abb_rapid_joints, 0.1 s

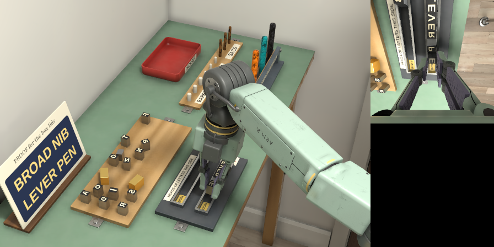R joints -69 93 77 130 83 94 57, 605 19 856, 8 -4 -100, -88 47 -9, 16. Torso joints 600. Base. Camera 753 871 1685, -9 -78 -62, -99 10 1
MoveAbsJ [-69.4,92.6,77.1,129.6,82.5,94.0,57.3], vmax, fine, tool0;
g_MoveTo 16.2;
Set_torso [600.4];
Set_base [0.0,0.0,0.0];

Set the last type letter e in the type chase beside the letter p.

MoveAbsJ [-69.3,92.5,77.1,129.7,82.6,93.9,57.7], vmax, fine, tool0;
g_MoveTo 12.6;
Set_base [-0.1,0.0,0.0];
